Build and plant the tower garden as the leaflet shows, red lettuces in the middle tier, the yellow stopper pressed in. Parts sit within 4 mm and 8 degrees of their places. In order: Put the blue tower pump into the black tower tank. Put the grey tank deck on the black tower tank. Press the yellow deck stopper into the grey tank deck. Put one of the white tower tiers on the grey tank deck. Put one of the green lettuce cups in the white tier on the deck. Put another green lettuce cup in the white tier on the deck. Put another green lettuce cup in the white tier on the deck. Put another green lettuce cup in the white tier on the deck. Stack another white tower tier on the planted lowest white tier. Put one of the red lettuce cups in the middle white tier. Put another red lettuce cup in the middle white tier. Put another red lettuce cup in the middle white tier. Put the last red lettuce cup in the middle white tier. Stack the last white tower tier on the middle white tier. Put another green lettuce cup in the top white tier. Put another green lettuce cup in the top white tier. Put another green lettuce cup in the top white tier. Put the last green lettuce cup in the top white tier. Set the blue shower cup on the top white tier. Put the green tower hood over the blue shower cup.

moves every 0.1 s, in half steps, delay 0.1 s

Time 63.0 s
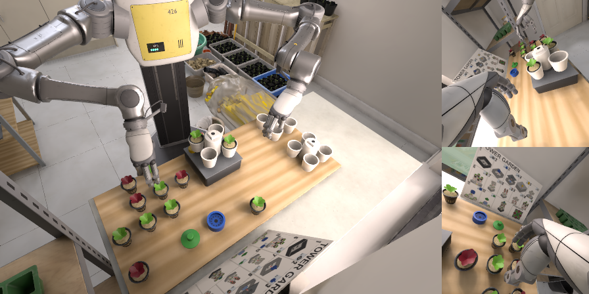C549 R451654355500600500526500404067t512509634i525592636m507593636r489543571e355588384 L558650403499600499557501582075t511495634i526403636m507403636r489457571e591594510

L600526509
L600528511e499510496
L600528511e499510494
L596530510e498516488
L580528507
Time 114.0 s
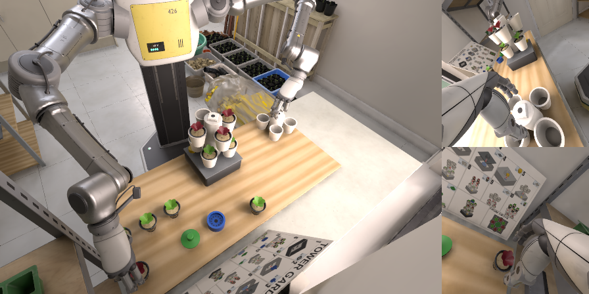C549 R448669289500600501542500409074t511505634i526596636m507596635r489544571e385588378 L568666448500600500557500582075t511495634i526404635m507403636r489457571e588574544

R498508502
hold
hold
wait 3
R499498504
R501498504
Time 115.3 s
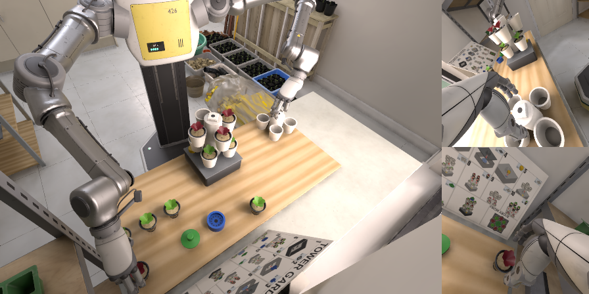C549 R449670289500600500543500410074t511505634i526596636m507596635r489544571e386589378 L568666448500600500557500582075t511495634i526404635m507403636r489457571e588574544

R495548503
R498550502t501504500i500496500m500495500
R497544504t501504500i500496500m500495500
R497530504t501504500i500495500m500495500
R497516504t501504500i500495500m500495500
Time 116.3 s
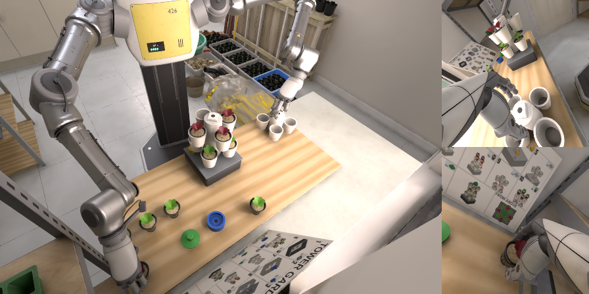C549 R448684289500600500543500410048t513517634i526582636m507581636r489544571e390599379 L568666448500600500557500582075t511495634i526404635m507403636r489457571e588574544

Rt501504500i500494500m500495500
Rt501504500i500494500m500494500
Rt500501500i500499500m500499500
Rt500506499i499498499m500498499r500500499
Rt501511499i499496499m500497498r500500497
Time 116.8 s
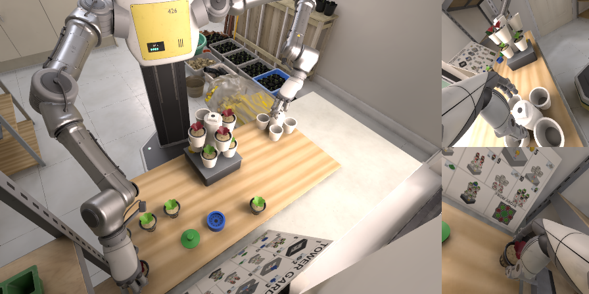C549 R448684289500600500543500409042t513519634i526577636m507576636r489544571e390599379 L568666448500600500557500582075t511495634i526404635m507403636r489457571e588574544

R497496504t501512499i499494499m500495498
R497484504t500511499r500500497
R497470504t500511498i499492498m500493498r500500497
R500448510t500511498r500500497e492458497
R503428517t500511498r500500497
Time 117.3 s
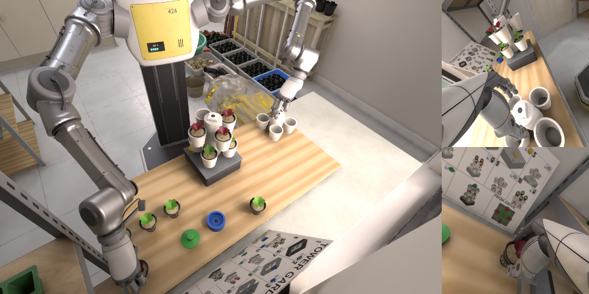C549 R448680289500600500542500409039t514521634i526577635m507576635r489544567e387593378 L568666448500600500557500582075t511495634i526404635m507403636r489457571e588574544

R507414532t500511498r500501497
R512408547t500511498r500501497
R514410559502494500500t500511498r500501497
R517416566502486500500t500511498
R522424573502478500500t500511498i500494499r500501498e472438511
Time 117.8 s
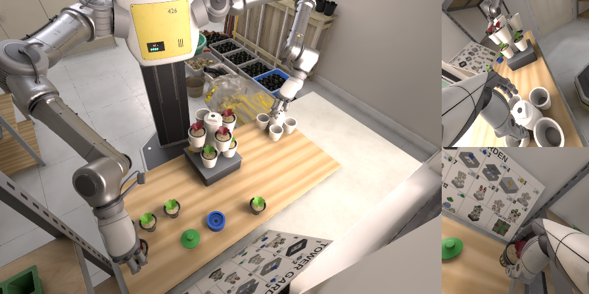C549 R452657300500600499545499411039t514521634i525576635m507576635r489545562e376575380 L568666448500600500557500582075t511495634i526404635m507403636r489457571e588574544

R523430579502472500500t500512498e473440514
R524434583502468500500t500511498r500501499
R524436583502464500500t500511499
R526440586502462500500t500511499
R528444588502464500500t500511499
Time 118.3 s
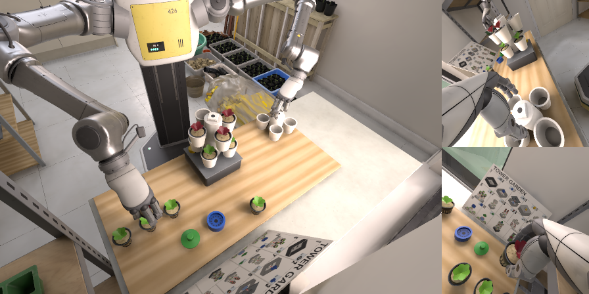C549 R458640319500600499566499425039t514521634i526576635m507576635r489546560e368563383 L568666448500600500557500582075t511495634i526404635m507403636r489457571e588574544

R529448592502464500500t500512498e494460513
R529452594502464500500t500512498
R529454594502464500500t500511498
R529456594504462501500t500511498
R530460596504462501500t500511498
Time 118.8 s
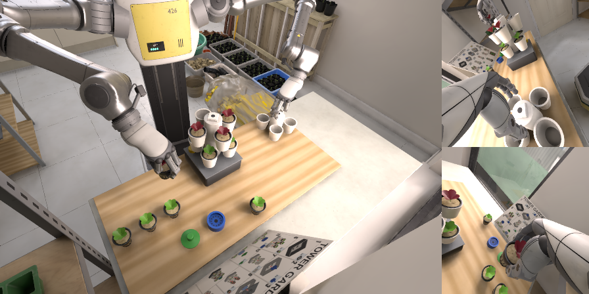C549 R466627343500600499587499450039t514521634i526576635m507576635r489546560e364553387 L568666448500600500557500582075t511495634i526404635m507403636r489457571e588574544

R530464596502464500500t500511498e509476508
R530466598502464498500t500511499e513478506
R532468599502464498500t500511499e518482503
R534474601502462500500t500511499
R534478601502462500500t500511498
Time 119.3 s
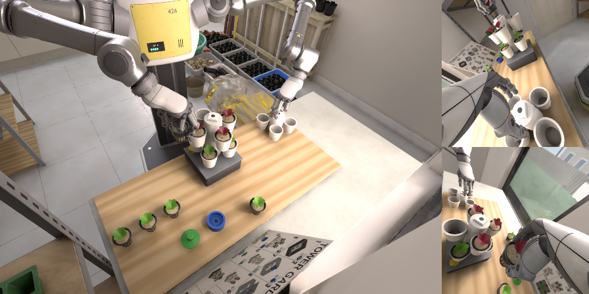C549 R476616372500600499599500486039t514521634i526576635m507576635r489546560e366545390 L568666448500600500557500582075t511495634i526404635m507403636r489457571e588574544

R533486603502464500500t500511498
R531492603502464500500t500511498e537494494
R532506601502466500500t500511498e544500491
R529522594502472498500t500511498e548506490
R521544570500480498500t500511498
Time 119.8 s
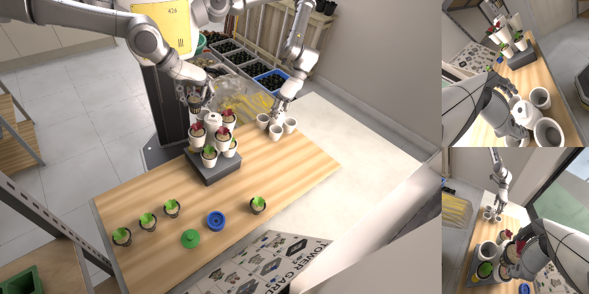C549 R484615396499600500599501516039t514521634i526576635m507576635r489546560e374544389 L568666448500600500557500582075t511495634i526404635m507403636r489457571e588574544

R513560545500488498500t500511498
R505564521502494498500t500511498
R499558508t500511499
R498546502t500511499
R496534501500500500500t500511499
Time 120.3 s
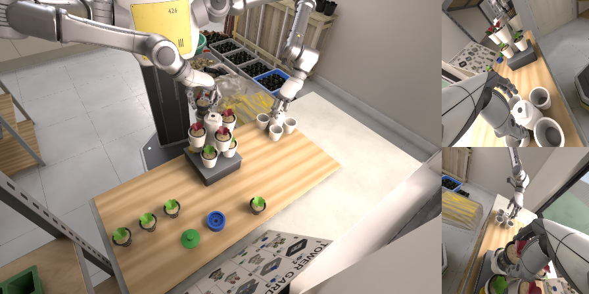C549 R488631407500600500597500526039t514521634i526576635m507576635r489546560e382552384 L568666448500600500557500582075t511495634i526404635m507403636r489457571e588574544

R498518502t500511498m499495499e509506497
Rt500511498e506500499
Rt500511498
R496498501t500511498
Rt500508499i499495499m500496499 L498502502i499502500m500502500
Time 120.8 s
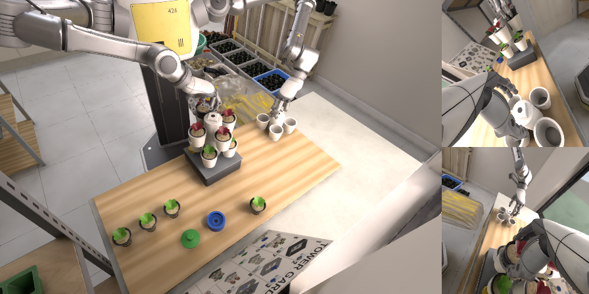C549 R488634407500600500597500526039t514521634i526576635m506576635r489546560e382553384 L568666448500600500557500582075t511495634i526404635m507403636r489457571e588574544

Rt500503500i500498500m500499500 L498518502t501497500i499505500m500505500
R498500502t500499500i500501500m500501500 L498534502i500505500
L498540500i500505500m500505500
R498500502t500499500i500501500m500501500 L498534500t501497500i500505500m500505500
Ri500501500m500501500 L498518502t501497500i500505500m500505500
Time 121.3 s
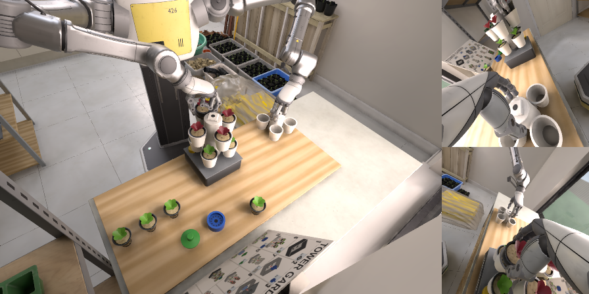C549 R488635407500600500597500526042t513519634i526578635m507577636r489546560e382554384 L569673448500600500557500582067t512492634i526409635m506408636r489457571e589578543

R496494501t500497500i500503500m500503500 L498504502t501497500i500505500m500505500
R496482501t499494500i500508500m500508500r500499503 Lt501496500i500501500m500506500
R498470502t499491500i500510500m500511500r500498506 Lt501496500i500499500m500500499
R499458504t498490500i499511500m500512500r500497507 Lt501496500
R498452500t498490500i499511500m500511500r500498507 Lt500497500i500502500m500503499
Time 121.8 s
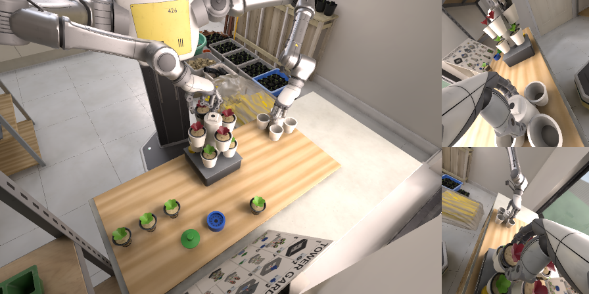C549 R488631407500600500597500526055t513514634i526585636m507585636r489545563e382551385 L568675448500600500557500582058t512488634i526413635m506414636r489457571e589579542

R491458482500504500500t499494500r500499505 Lt500493500i500505500m500506500r500500498
R482468460500508500500t500498500 Lt500489499i499507499m500508499r500500497
R472476436500514500500e468490509 Lt500489499r500500497
R466480413500522500500r500500501 L496494501t501488499i499506500m500508499r500500497
R464486403500526500500 L498482502t501488499r500500497
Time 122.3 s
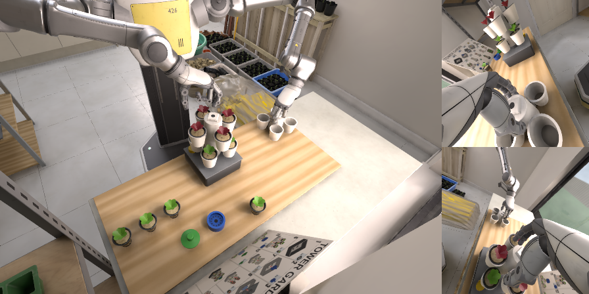C549 R485622398500600500598500520074t511505634i525596636m507596636r489543571e376546387 L569675448500600500557500582056t512487634i525415635m506415635r489457568e589580542

R462492398498530500500 L498468502t501488499i500506500r500500497
R461502398498532500500 L496444501t501487498r500499497
R461512398500530500500e480510501 L496422499t501487498r500499497
R462524400498530500500 L492406497t500488499r500499497
R464534403498532502500 L487398494t500488499m500507498r500499497
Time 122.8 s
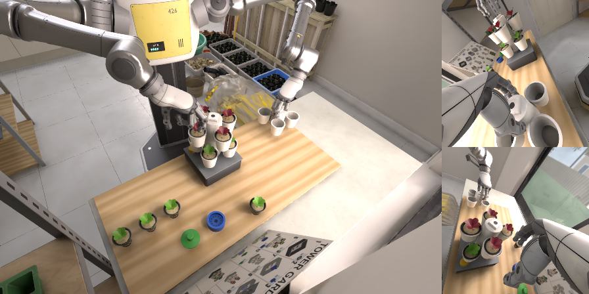C549 R475621371500600501600500493074t511505634i525596636m507596636r489543571e366549388 L568664448500600500557500582055t513487634i526415636m506415636r489456564e587573545

R465550409498532502500 L480396488t500488499
R469564418498530500500 L473398481t501487499i499505499r500499498
R473578431498530500500 L464404474t501488499r500498499
R477588441498532500500e511550482 L457410468t501488499
R481596454498530500500e512564480 L449416463t501488499
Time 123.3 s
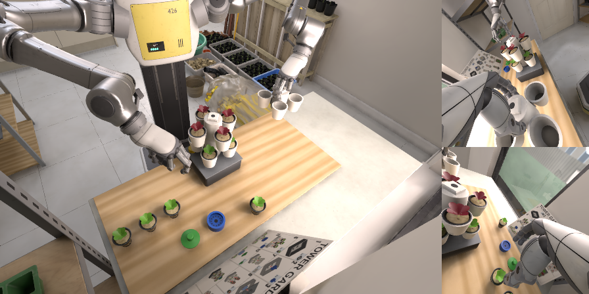C549 R466639345500600501592501461074t511505634i525596636m507596636r489543571e366560385 L561635443500600500557500582055t512487634i526416635m507415635r489454560e585564546

R487602467498528500500e510578479 L442422460t501488499
R491604480498522498500e507588481 L435430454t501488499e518516444
R495598491498516498500e506586487 L429438451t501488499e518516430
R498578500e508568491 L426444447t501488499
R499552504 L424450445t501488499
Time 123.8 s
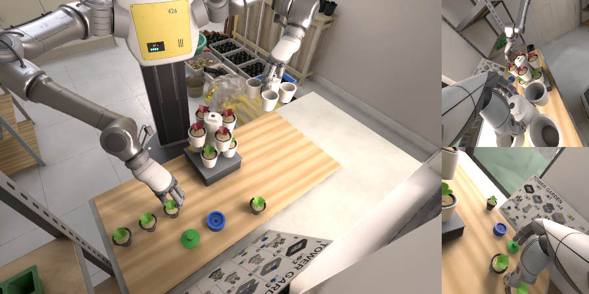C549 R464665337500600501582501443074t511505634i525596636m507596636r489543571e367579381 L545616430500600501557499582055t512487634i526416635m507415635r489453560e589567530

R499524504 L422456444t501488499
R499506504 L420462444t501488499
L418468444t501488499
L417474441t501488499
L417478441t501488499e478504389
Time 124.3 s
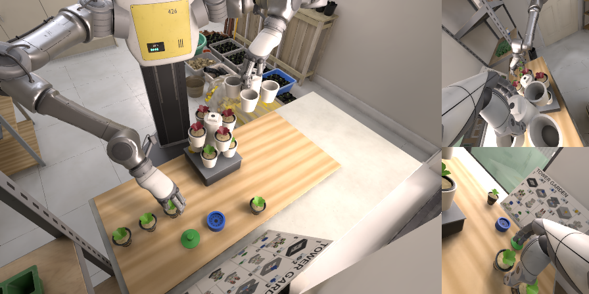C549 R464670338500600500582500443074t511505634i525596636m507596636r489543571e367582381 L524606414500600501557499582055t512487634i526416635m507415635r489453560e589572501

L415482441t501488499e471498394
L417488441t501488499
L420494444t501487499
L435500454t501488499
L451506467t501488499
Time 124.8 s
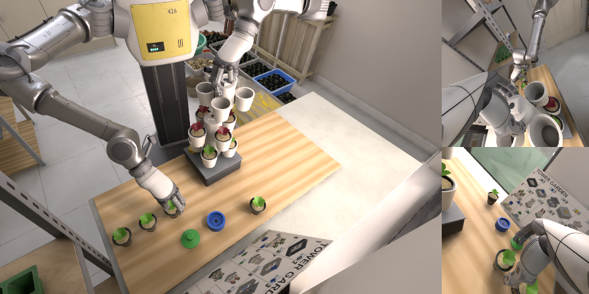C549 R464670338500600500582500443074t511505634i525596636m507596636r489543571e367582381 L503603399500600501557499582055t512487634i526416635m507415635r489453560e581571478

L474514483t501488499
L490518496t501487499
L500512502t501487499
L501504504t501488499
R500498502 Lt501488499
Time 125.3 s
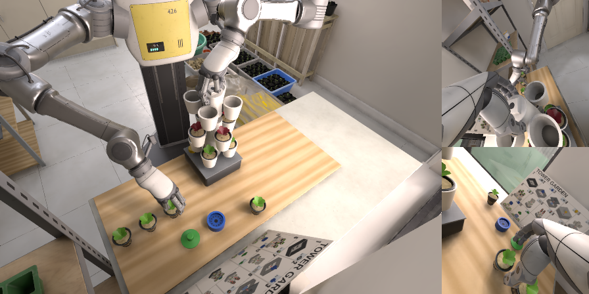C549 R464670338500600500582500443074t511505634i525596636m507596636r489543571e367582381 L496607394500600501557499582055t512487634i526415635m507415635r489453560e577574470

Lt501488499
Lt501488499
Lt501488499
Lt501488499
L501498504t501488499
Lt501488499
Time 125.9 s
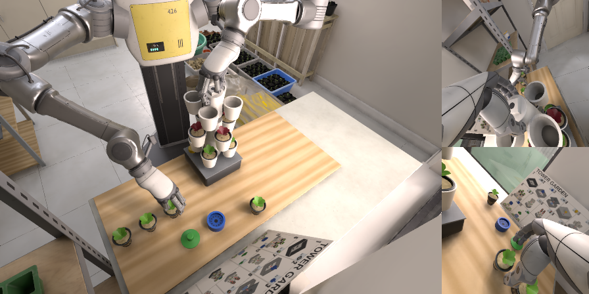C549 R464670338500600500582500443074t511505634i525596636m507596636r489543571e367582381 L497607394500600500557500582055t512487634i526416635m507415635r489453560e577574471

Lt501488499
Lt501488499
Lt501488499
L500500500498500500500t501488499
L498504500t501488499
L498506500t501488499
L500508500t501488499
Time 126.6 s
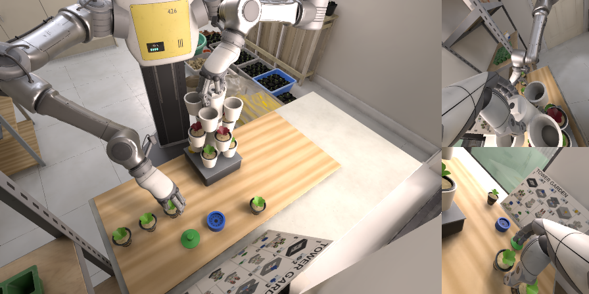C549 R464670338500600500582500443074t511505634i525596636m507596636r489543571e367582381 L497608394500600500557500582055t512487634i526416635m507415635r489453560e577575471

L500508502t501488499
L499508504t501488499
L499508504t501488499
L498508502t501488499
L498508502t501487499
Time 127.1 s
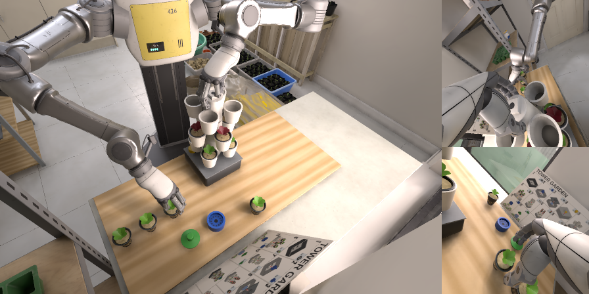C549 R464670338500600500582500443074t511505634i525596636m507596636r489543571e367582381 L496611393500600500557500582055t512487634i526416635m507415635r489453560e578577471

L500508502t501488499
L500504502t501488499m500507498
Lt501488499
Lt501488499
Lt501488499
Lt501488500
R500508502t500503500i500497500m500497500 Lt500494500i500502500m500504500
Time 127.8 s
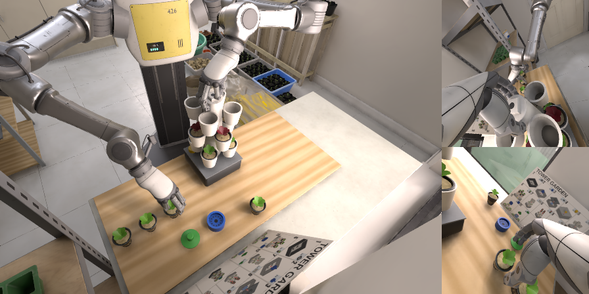C549 R464670338500600500582500443074t511505634i525596636m507596636r489543571e367582381 L496612393500600500557500582055t512487634i526416635m507415635r489453560e578578471

R500524502t501504500i500496500m500495500 Lt500499500i500499500m500500501
R500540502i500496500 Lt500500499m500499500
R500550502t501504500i500496500m500495500 L500498502t500501500i500499500
R500548502t501504500i500496500m500495500 L500490502t500501500i500499500m500499499
R500538502t501504500i500495500m500494500 L499476504t500501500i500499500m500499500
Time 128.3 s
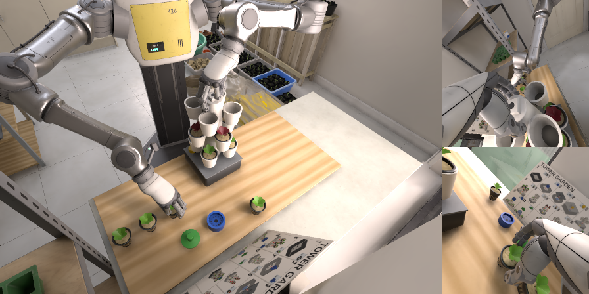C549 R464680338500600501582500443064t512510634i525591636m507590636r489543571e368589380 L496612393500600500557500582059t512489634i526414635m507414635r489453560e578578471

R499522504t501504500i500495500m500494499 L500468502t499504500i500495500m500495500
R500506502498502500500t501504500i500495500m500494499 L502466498t499507500i500491500m500491500r500502505
R500500502t501504500i500495500m500494500 L513472484t499505500i500491500
Rt501504500i500495500m500495500 L530484465t500502500m500495500r500501506
Rt501504500i500495500m500495500 L546498445r500501506
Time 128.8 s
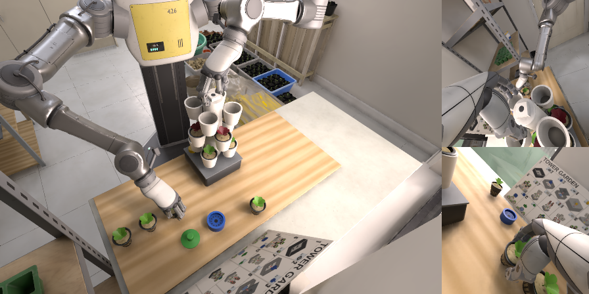C549 R464684338500600500582500442048t513517634i525583636m506580635r489543571e368594380 L500605389500600500557500582074t511495634i526404635m507405635r489455565e577574470

Rt501504500i500495500m500495500 L556508430r500501505
Rt501504500i500495500m500495500 L564518424r500502504
Rt500499500i500495500m500501500 L564528424r500501502e484518473
Rt500499500i500494500 L561538425e481520468
Rt500504500i500499500m500497499 L559546429
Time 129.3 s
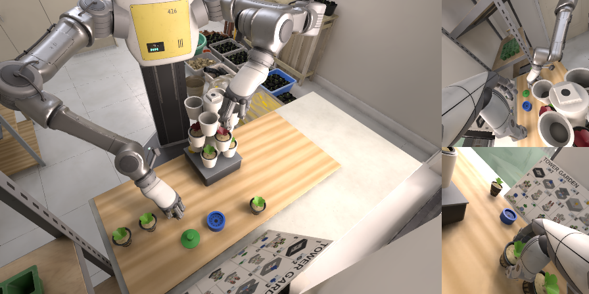C549 R464684338500600500582500442043t513517634i526576636m506578636r489543571e368594380 L516611368500600501557500582074t511495634i526404635m507404635r489457571e573578464

Rt501511499i500498499m500494499r500501498 L556554432
Rt501516498i499497499m500492498r500500497 L551564436
R499490504t501513498i499495498m500494498r500500497 L547572441
R497476504t501512498i499493499m500493498r500500497 L543580449
R499454504t501512498r500500497 L538588458
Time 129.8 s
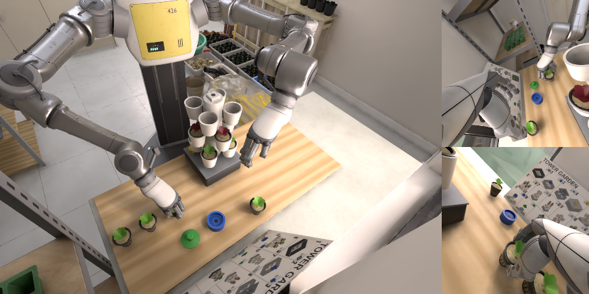C549 R464683338500600500582500442039t514521634i525577635m507576635r489543568e368594380 L529627352499600501557500582074t511495634i526404635m507404635r489457571e568586457

R501428504500498500500t501511498r500500497e502440498 L530594465
R503408509t501512498r500501497e502422500 L523598471
R506394515500498500500t501512498m500493498r500501497e501416504 L518600479e469546477
R510390524502496500500t501512498r500501497 L512600488
R513388529502494502500t501512498r500501497 L509596493
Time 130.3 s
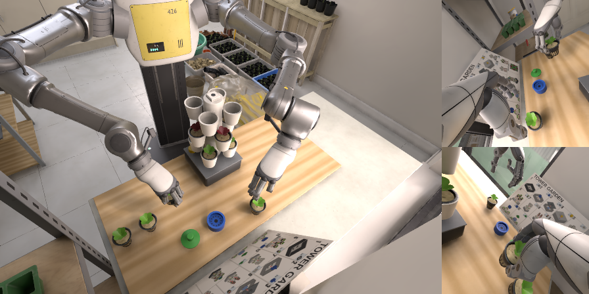C549 R465661339501600499583499444039t514521634i525577636m507576635r489544563e366578381 L536653343500600500557500582074t511495634i526404635m507404635r489457571e561599450

R516392535t501512498 L504584499
R519394542500496500500t501512498r500501498 L500560502
R521396546500494500500t501512498r500502499e509432516 L500532502
R524398551t501512498 L497512504
R527402555502496500500t501512498
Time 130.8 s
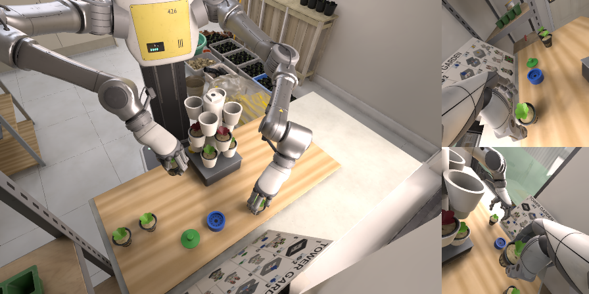C549 R470630351500600499585499448039t514521634i525577636m507576635r489547560e365554386 L537670342500600500557500582074t511495634i526404635m507404635r489457571e557609449

R528408562502494500500t501512498
R532410564t501512498e521446518
R533414568500496502500t501512498e525446518
R534418573500494502500t501512498e527450519
R536424575t501512498e530454517
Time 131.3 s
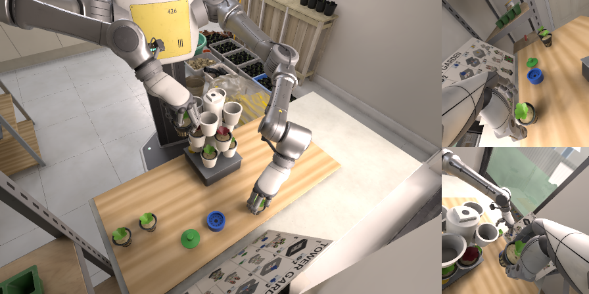C549 R478608366500600499587500451039t514521634i525576636m507576635r489547560e368542391 L537670342500600500557500582074t511495634i526404635m507404635r489457571e557609449

R539430580500496500500t501512498e533456518
R541436584500494500500t501512498
R543444591502494500500t501512498
R545456595502496500500t501512498
R545478595500496500500t501512498
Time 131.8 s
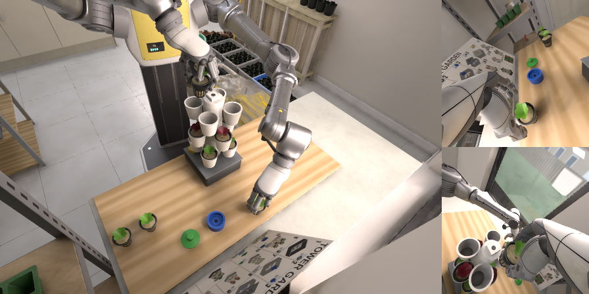C549 R491590391500600500589500455039t514521634i525577636m507576635r489547560e379528397 L537670342500600500557500582074t511495634i526404635m507404635r489457571e557609449

R543506593500496500500t501512498e558482508
R536538577t501512498e557500498
R525570555500498498500t500512498e550524482
R513582531t500512498e539540472
R504572513502498498500t500512498e525544472
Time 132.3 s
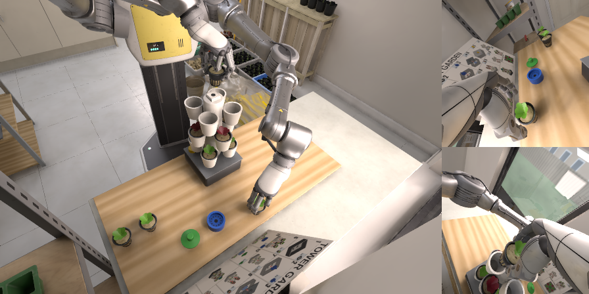C549 R500602409500600499590500457039t514521634i525576636m507576635r489547560e392529396 L537670342500600500557500582074t511495634i526404635m507404635r489457571e556609449

R497556504t500512498
R495544503t500512498
R497528504t500512498
R498512502t500512498
Rt500512498
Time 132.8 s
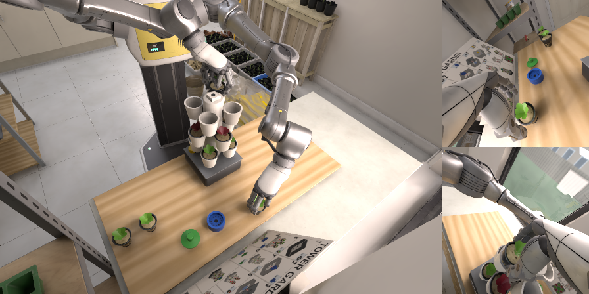C549 R500613409500600500591500458039t514521634i525577636m507576635r489547560e395536392 L537670342500600500557500582074t511495634i526404635m507404635r489457571e557609449

R498498502t500512498
Rt500512498
Rt500512498
Rt500512498
Rt500512498 L498496502
Rt500512498
Rt500512498 L497496504
Rt500512498
Rt500512498
Rt500509499i500495499m500495499 L498500502t500498500i500502500m500502500
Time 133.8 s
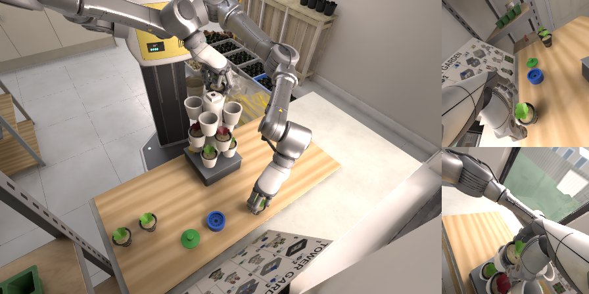C549 R499613409500600500591500458039t514521634i525576636m507576635r489547560e395536392 L537670342500600500557500582074t511495634i526404635m507404635r489457571e557609449

R498500502t500503500i500498500m500498500 L498516502t501495500i500505500m500505500
Rt500499500i500501500m500501500 L497532504i500505500
L497544504t501495500i500505500m500505500
R500500502i500501500m500501500 L497550504t501495500i500505500m500505500
Rt500499500i500501500m500501500 L497542504i500505500m500505500
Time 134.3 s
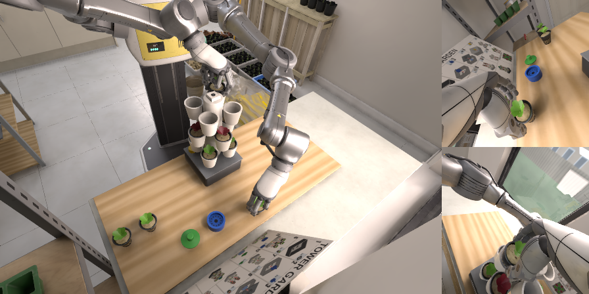C549 R499613409500600500591500458042t513519634i526578636m507577636r489547560e395537391 L537677342500600500557500582064t512490634i526409635m507409635r489457571e555613449

R498494502t500497500i500503500m500503500 L498530502t501496500i500505500m500505500
R498482502t499493500i500508500m500508500r500498503 L497516504t501496500i500505500m500505500
R498468502t499491500i500511500m500511500r500497507 Lt501496500i500505500m500505500
R496448499t498490500i500512500m500513500r500497507 Lt501496500i500505500m500505500
R490436490t498491500i500511500m500511500r500499506 Lt501496500i500505500m500505500
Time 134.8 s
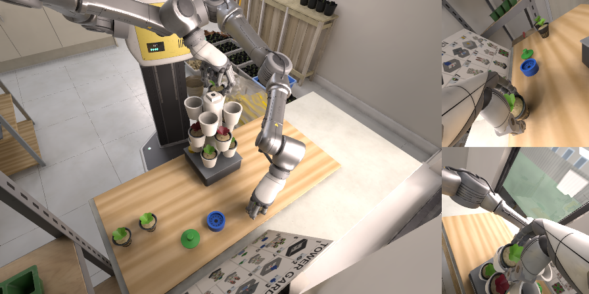C549 R499609409500600500591500458060t512511634i526588636m507587636r489544565e393533394 L537685342500600500557500582049t513483634i526418635m506418635r489457571e552617448

R475440465500504500500t499495500r500499504e460470520 L498496502t501496500i500505500m500505500
R459456440500506502500r500500503 Lt501496500i500505500m500505500
R448480422500510500500t500501500r500500502 Lt500501500i500505500m501500500
R442502413500512500500 Lt500499500i500501500m500501500
R440518411498514500500r500500501 Lt500493499i499502499m500503499r500500499
